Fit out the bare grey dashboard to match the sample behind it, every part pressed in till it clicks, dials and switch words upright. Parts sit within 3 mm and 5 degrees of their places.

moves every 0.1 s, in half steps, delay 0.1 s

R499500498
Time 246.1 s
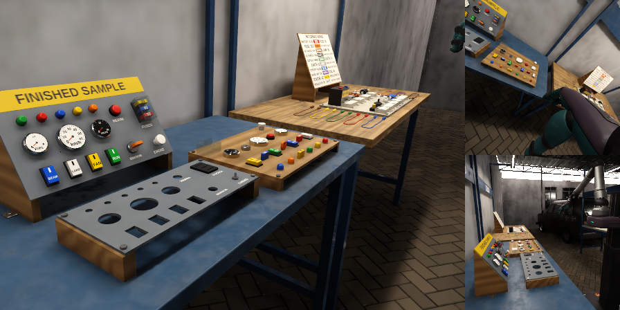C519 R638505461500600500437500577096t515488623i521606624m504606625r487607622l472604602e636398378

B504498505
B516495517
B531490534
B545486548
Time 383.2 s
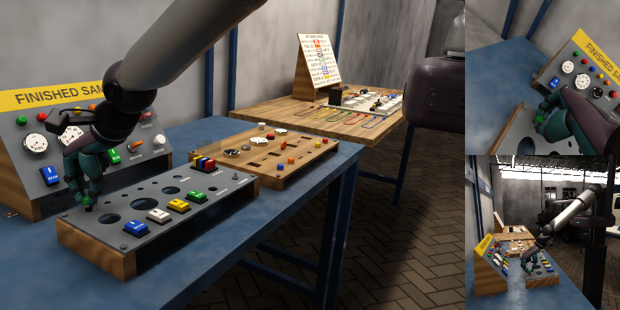C519 R436572396500600501418499558009t515533624i524559625m506557625r490543556l478542551e521467346

hold
R502502499
R504506498
R504510498
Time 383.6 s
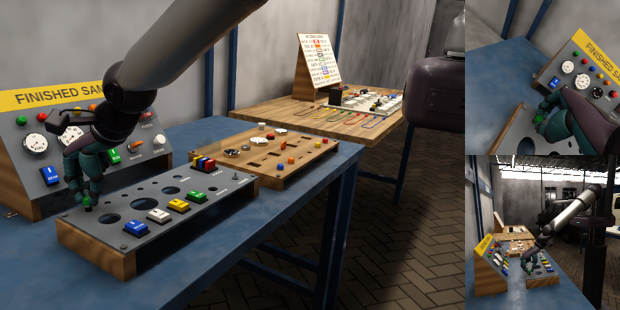C519 R436573396500600501418499558009t513533624i524558625m507558626r490543556l478542551e521467346

R504510500
R503508501t502509497
hold
hold
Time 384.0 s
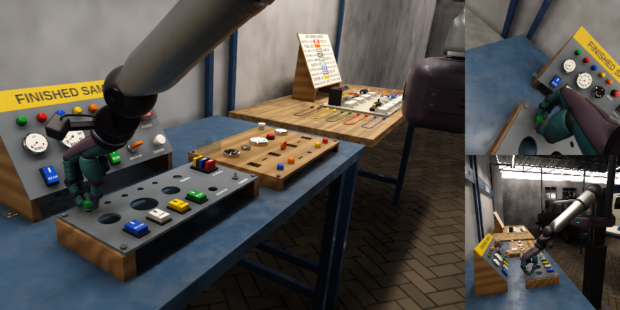C519 R436574396500600501418499558009t514533623i524558625m507558626r490543556l478542551e521468346

hold
hold
R504500500t501505499i499497499m500497499
Rt499500500i500499500m500499500
Rt500498500i500502500m500502500
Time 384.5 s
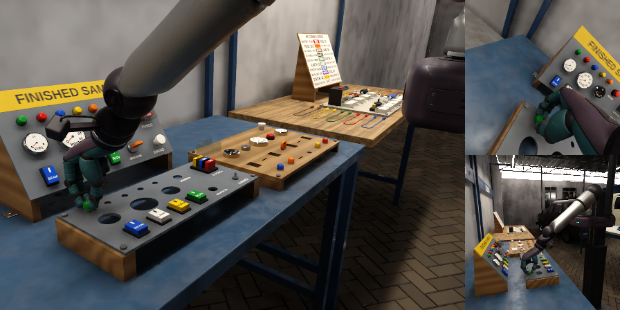C519 R436575396500600501418499558011t514532624i524559625m507558626r490543556l478542551e521468346

R503496501t500496500i500504500m500505500
R503488501t501494500i500507500m500510500r500499502l500499501
R503478501i500507500m500509499r501497503l501498505
R501470502t501498500i500504500m499504499r500498506l500499504
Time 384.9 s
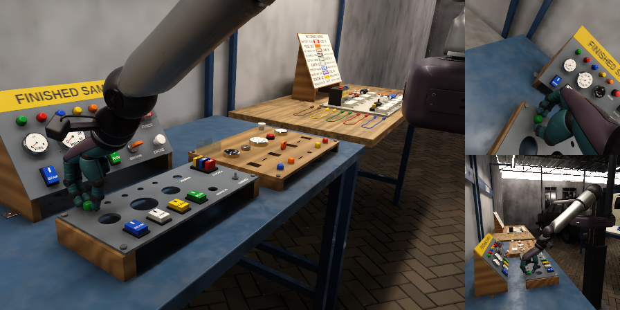C519 R436574396500600501418499558024t514527624i524565625m507567626r490541558l478541552e521468346

R495468504m499500500r500499504l501498504e505490496
R486476513498500501500r500500503l501499504e496500506
R478486519r500500502l501499504e490508516
R479494521497500499500t500500501r500500502e487514519
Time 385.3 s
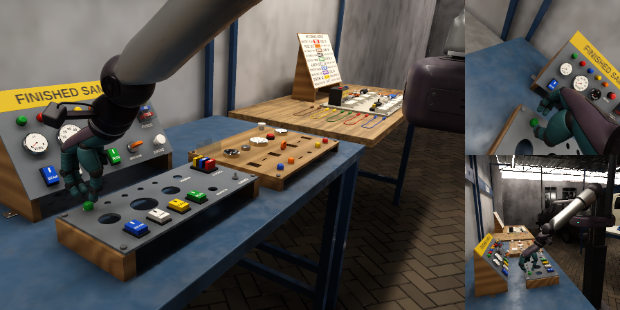C519 R435570397500600501418499558025t515527624i524566625m506567625r490540562l479539557e521466346

R485500516r500500502
R493506508r500500502l500500501
R499510503r500500502
R501516502
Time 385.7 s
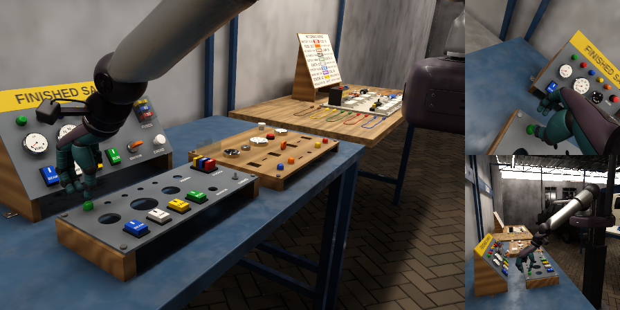C519 R432570399500600500418500558025t515527625i524566625m506567625r490540565l479539559e519468349

R503520501
R503520501
R504524500
R505524502t501501500
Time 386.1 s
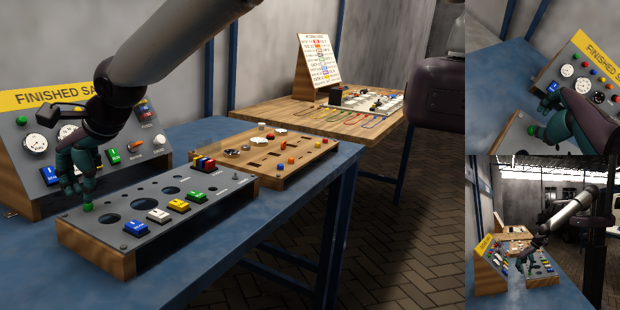C519 R431572399500600500418500558025t514526624i524566625m506567625r490540566l479539559e519469350

hold
hold
R504508500t502502500
R507492501
R509478505
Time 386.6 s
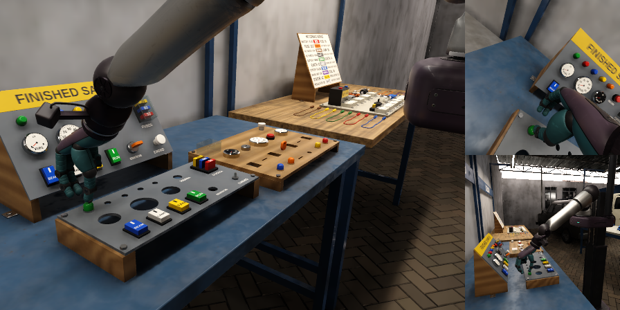C519 R432572399501600499418501558025t514526624i524566625m506567625r490540566l479539559e518469350

R517466512t502501500
R543458536t501500500
R569460559t499499500
R594472582
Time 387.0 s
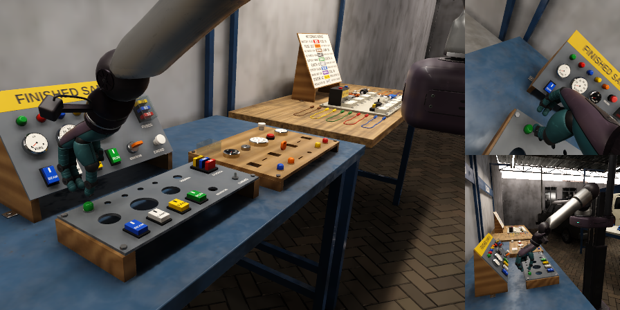C519 R435568402500600500418500558024t516528624i524566625m506567625r490540566l479539559e519460353

R609484595
R615492599
R618494600
R617494598
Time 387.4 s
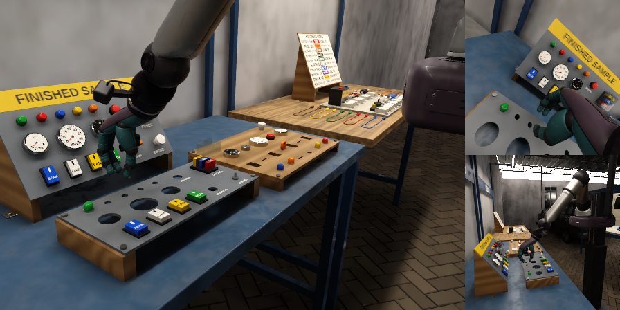C519 R451566416500600500419500558024t515527624i524566625m506567625r490540566l479539559e519440378

R617494598
R615494597
R615494597
R615496599
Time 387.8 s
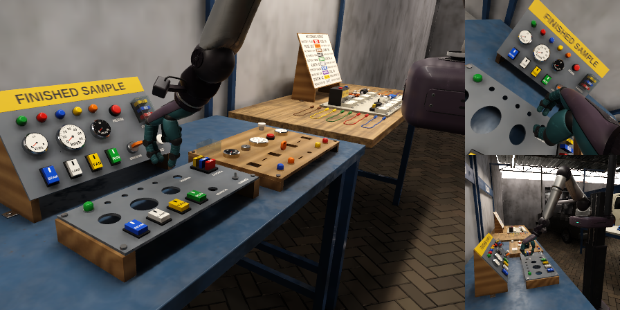C519 R469565432500600500418500558025t515527624i524566625m506567625r490540566l479539559e525431407

R616498601
R619498602
R619498602
R619498602
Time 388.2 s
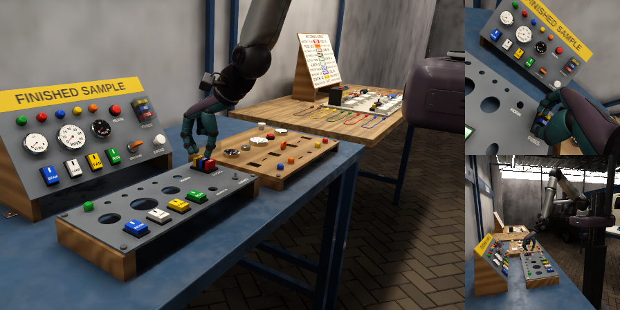C519 R486565447500600500418500558025t515527624i524566625m506567625r490540566l479539559e537429428

R619500602
R617500603
R617500603
R617498603
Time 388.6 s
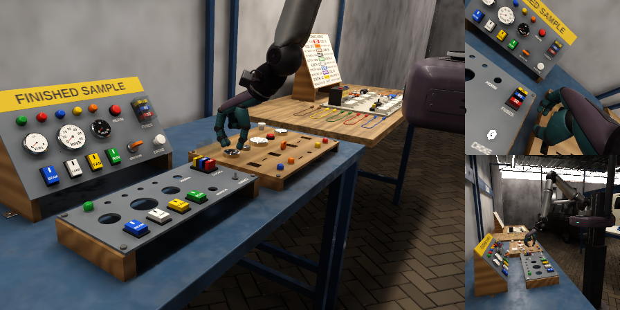C519 R504565463500600500418500558025t515527624i524566625m506567625r490540566l479539559e553428445

R619498602
R619498602
R619500602
R619500602
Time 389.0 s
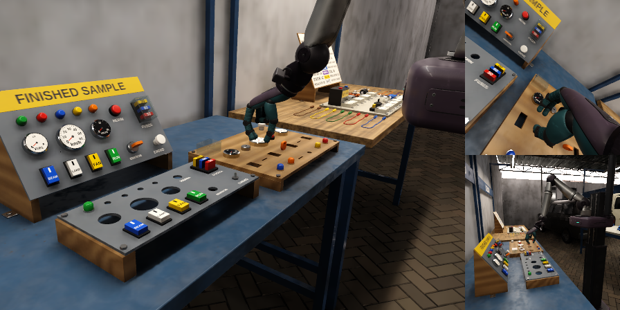C519 R520565477500600500418500557025t515527624i524566625m506567625r490540566l479539559e568429454

R619500602
R617498603
R617498603
R617498603
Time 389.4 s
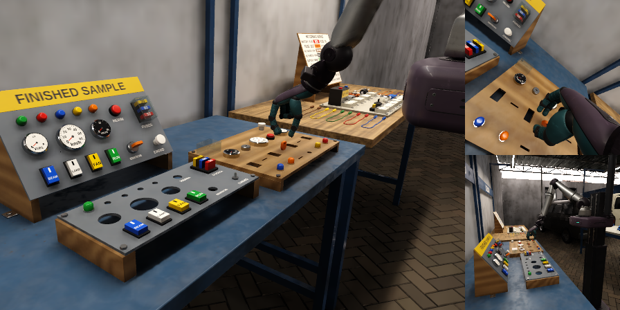C519 R540565495500600499418500557025t515527624i524566625m506567625r490540566l479539559e601434463

R619500602
R620500604
R620504604
R615520599
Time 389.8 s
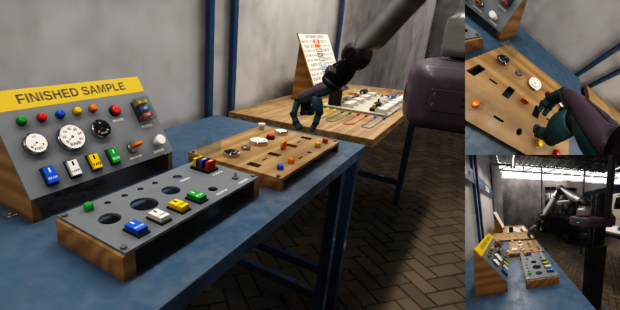C519 R555565508500600499418501557025t515527624i524566625m506567625r490540566l479539559e625445464

R606540588
R576560562
R545568537
R520560515
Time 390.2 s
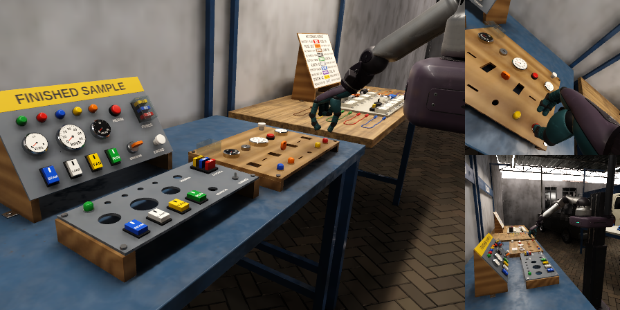C519 R572570523500600500418500558025t515527624i524566625m506567625r490540566l479539559e646466459

R507542506
R503524501
hold
hold
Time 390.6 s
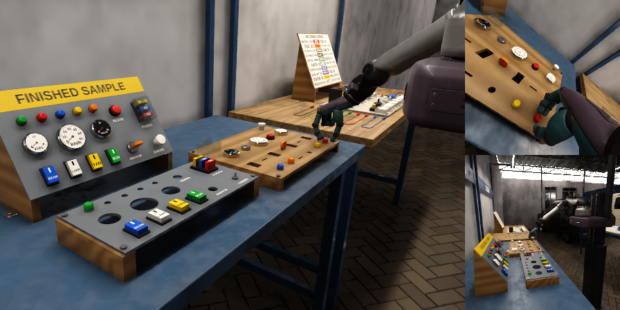C519 R575578525500600499418500558025t515527624i524566625m506567625r490540566l479539559e648474460

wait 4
R498498496
R498498495
hold
hold
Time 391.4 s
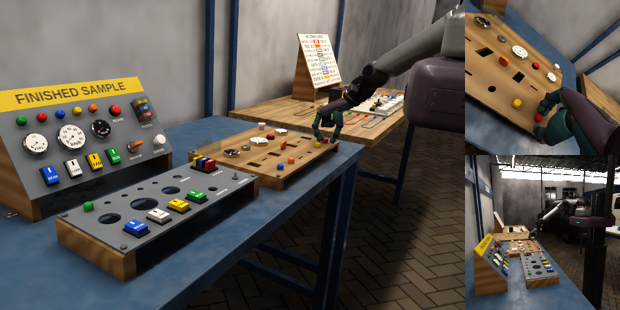C519 R575579525500600500418500558025t515527624i524566625m506567625r490540566l479539559e647474460

R498500496
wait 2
Rt500505500i500496500m500495500
hold
Ri500496500m500494500
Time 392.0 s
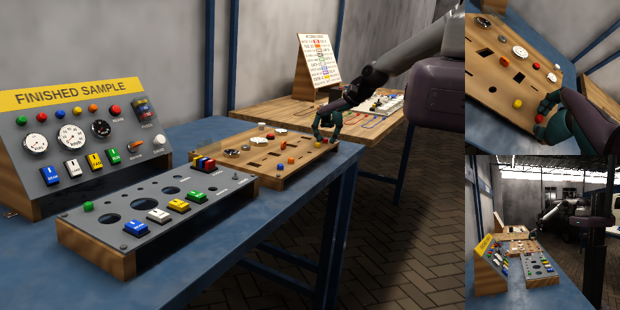C519 R574579525500600500418500558023t515528624i524566625m506566626r490540566l479539559e647474460

Rt500504500i500496500m500494500
Rt500504500i500496500m500494500
Rt500504500i500496500m500494499
Rt500499500i500495500m500500499
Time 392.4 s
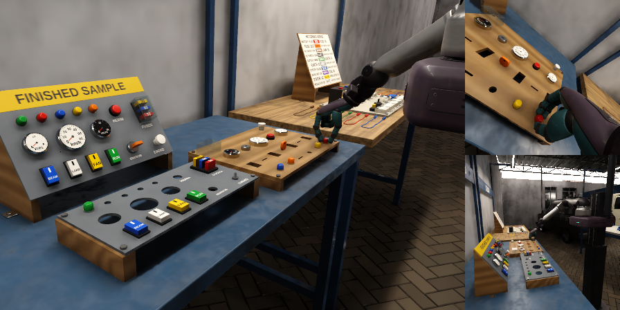C519 R574579525500600500418500558011t515533625i524560625m506559626r490540566l479539559e647474460

Rt500503499i500499500m500498499
Rt500508498i499499499m500496498r500500499l500500499
Rt501511497i499498499m500494498r500500497l501500497
R499496498i499497499
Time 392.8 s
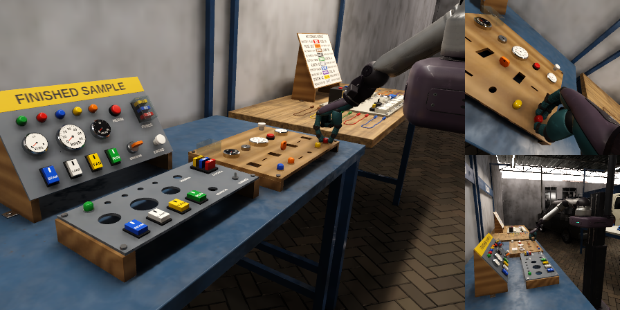C519 R574579525500600500418500558010t515533625i524559625m506558626r490540565l478539559e647474460

R499494498t500508498r500500497l501501497
R499488498r500500497l501500497
R499482498l500500498
R501472497r500500497l500500498
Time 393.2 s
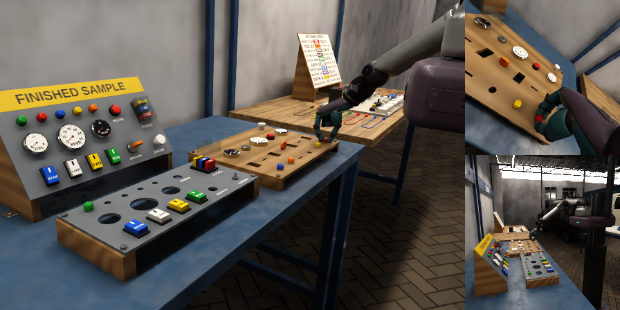C519 R574578525500600500418500558010t516534624i524559626m506558626r490540562l479539556e647474460

R501462497
R498450495r500501498l500501498
R491434489
R473426475
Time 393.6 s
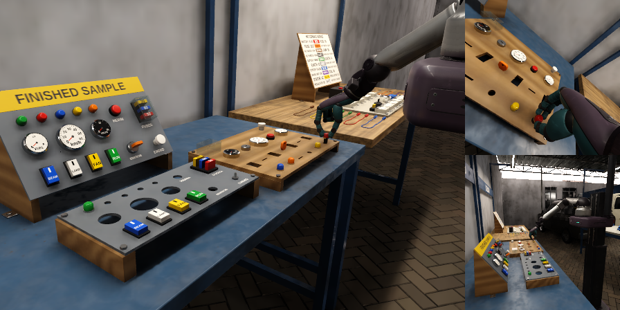C519 R574572524500600500418500558010t516534625i523559625m506558626r490540558l479540553e648468459

R447428451r500501499l500501499
R422442425
R403462408
R395478399t500509498r499501499l500501499
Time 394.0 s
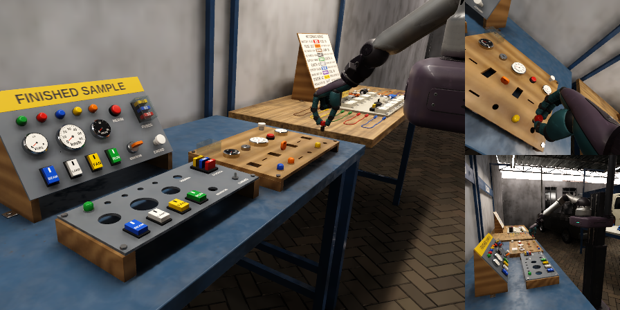C519 R566562517500600500418500558010t516534625i523559625m506558626r490541557l478541552e639451460

R390490394t500510497i499496498
R390494394t500509497
R391496396t500508497r500501499
R392496398i500496499
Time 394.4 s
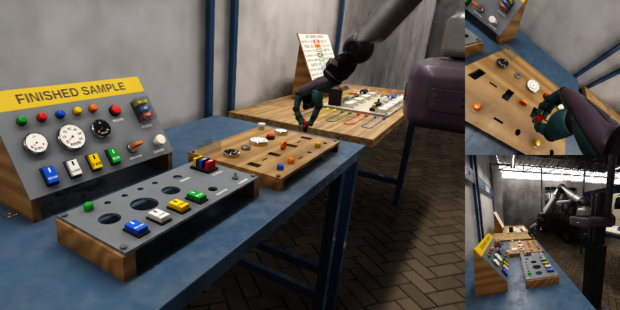C519 R549561501500600500418500557010t516534624i523559625m506558626r490542557l478542551e609433462

R392496398
R392496398
R391496396
R393496395
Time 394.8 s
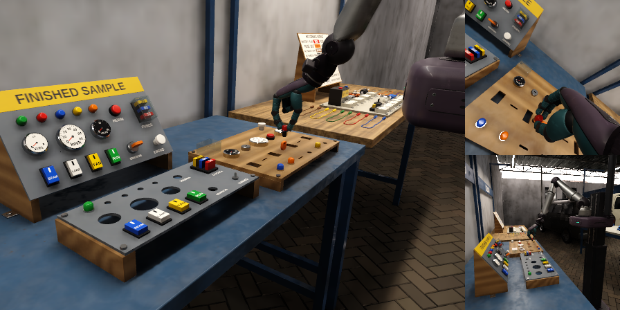C519 R532560486500600499418500558009t516534624i524559625m506558626r490543556l478542551e581426456

R390498394
R390498394
R390498394
R391498396
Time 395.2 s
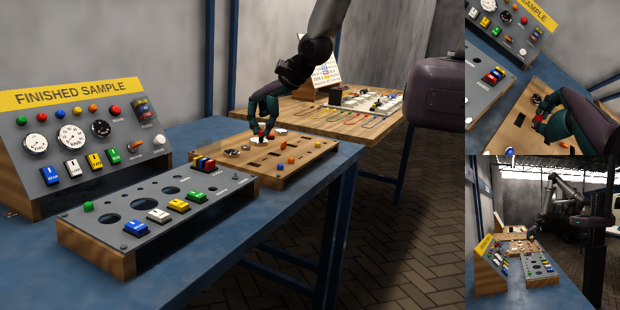C519 R516560472500600500418500558009t516534624i524559625m506558626r490543556l478542551e564424448

R391498396
R391498396
R390498394
R390498394
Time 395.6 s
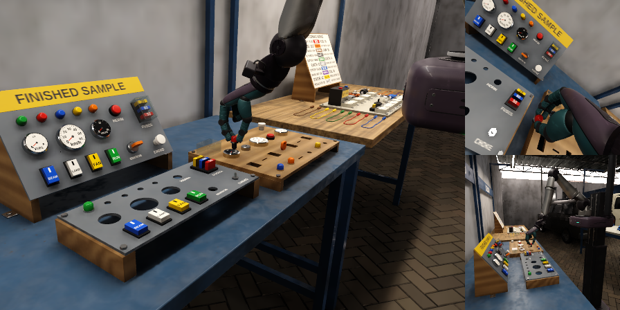C519 R497560454500600500418500558009t516534624i524559625m506558626r490543556l478542551e542424429

R390498394
R391498396
R393500395
R393498395
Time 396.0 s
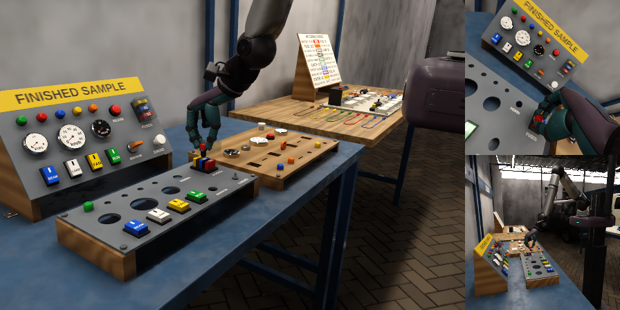C519 R482560441500600500418500558009t516534624i524559625m506558626r490543556l478542551e533425414

R391498396
R391498396
R391498396
R391500396
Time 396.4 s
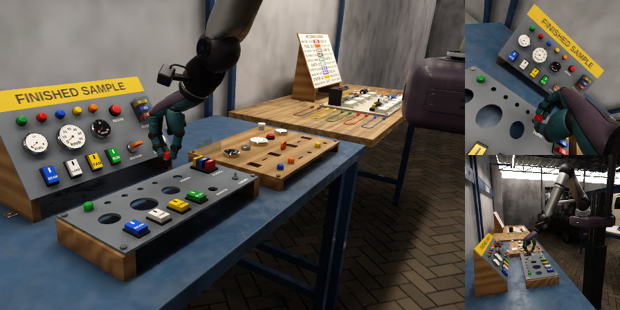C519 R465561425501600500418501558009t516534624i524559625m506558626r490543556l478542551e524431391

R392502398
R402510406
R428522427
R456530452
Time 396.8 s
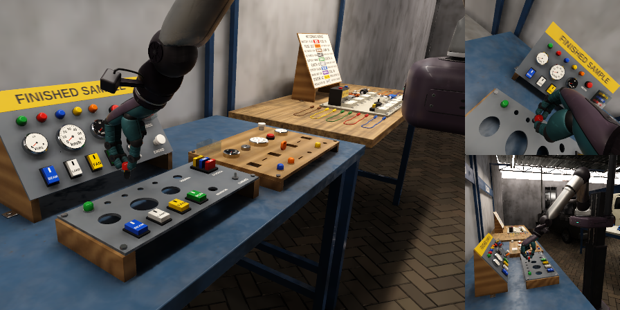C519 R446562408501600500418501558009t516534624i524559625m506558626r490543556l478542551e521448358

R478530477
R491524491
R499514498
hold
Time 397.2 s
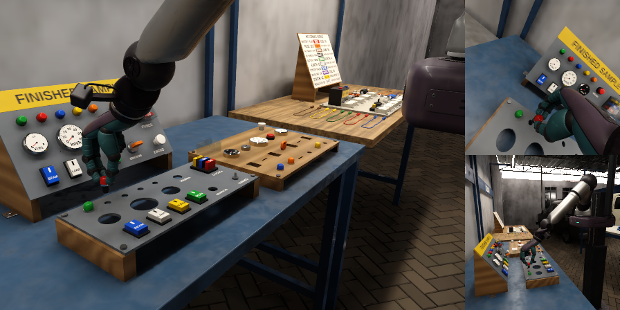C519 R442566404500600500418500558009t516534624i524559625m506558626r490543556l478542551e520454355

hold
hold
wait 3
R505498502
R506498504
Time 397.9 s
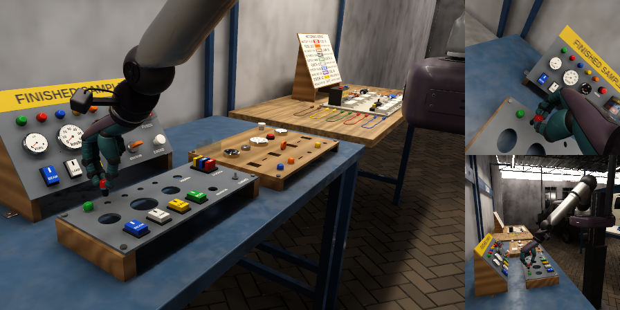C519 R441567403500600500418500558009t516534624i524559625m506558626r490543556l478542551e520455355

hold
hold
hold
Rt499507499
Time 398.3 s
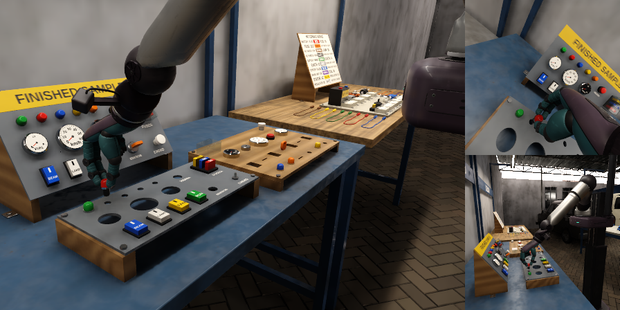C519 R442567404500600500418500558009t516534624i524559625m506558626r490543556l478542551e520454355

hold
hold
hold
Rt500508497
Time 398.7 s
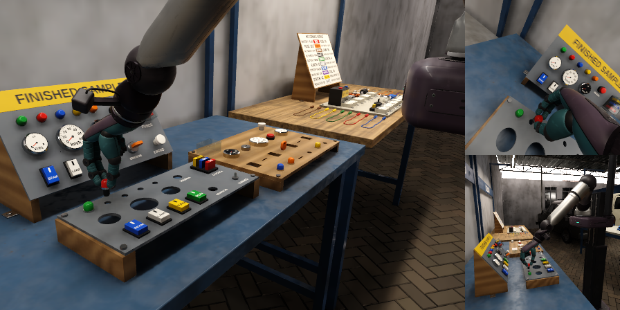C519 R442567404500600500418500558010t515533625i524559625m506558626r490543556l478542551e520454355

hold
hold
hold
R503504501502500499500
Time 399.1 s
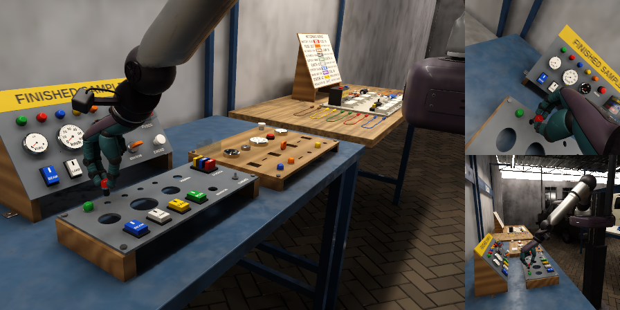C519 R442567404500600500418500558010t515533624i524559625m506558626r490543556l478542551e520454355

R503512501503500497500
R503516501
R503518501
R503520503
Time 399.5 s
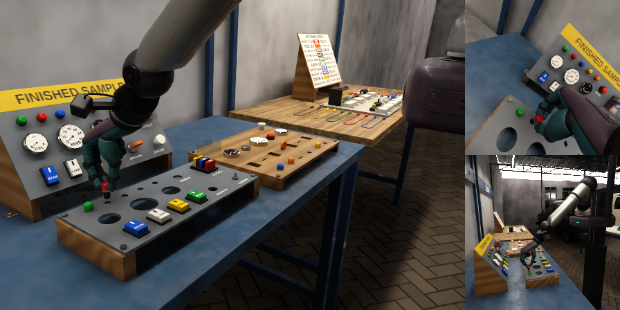C519 R442569404502600501418501558010t515533624i524559625m506558626r490543556l478542551e519457354

R503518501
R503514501
hold
hold
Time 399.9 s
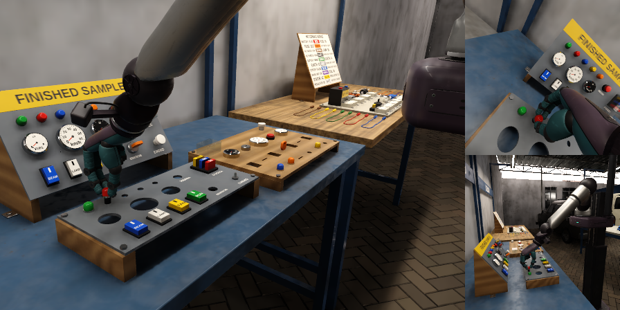C519 R442572404502600501418501558010t515533624i524559625m506558626r490543556l478542551e519459354

hold
hold
hold
R503504501
R503508501
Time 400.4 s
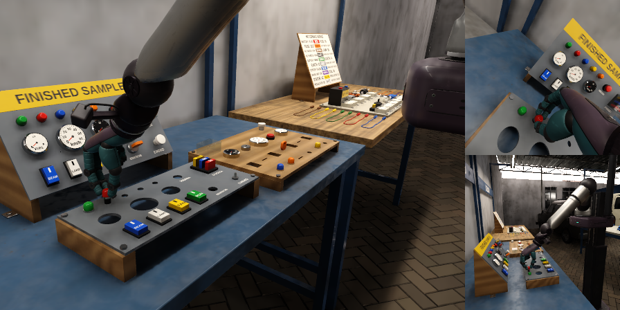C519 R442572404502600501418501558010t515533624i524559625m506558626r490543556l478542551e519459354

R503510501
R503510501t501508498
hold
hold
